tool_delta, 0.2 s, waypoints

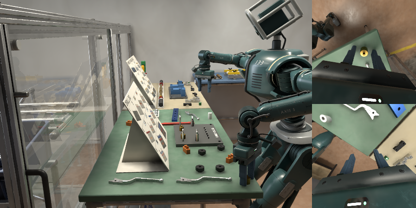R 284 357 1770, 0 100 1, -75 -1 66, 56. L 280 477 875, 1 100 0, -66 0 -75, 46. Base. Camera 493, -1 24 97, 100 4 0

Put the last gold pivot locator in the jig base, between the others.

L500500500500500500461 B500500500
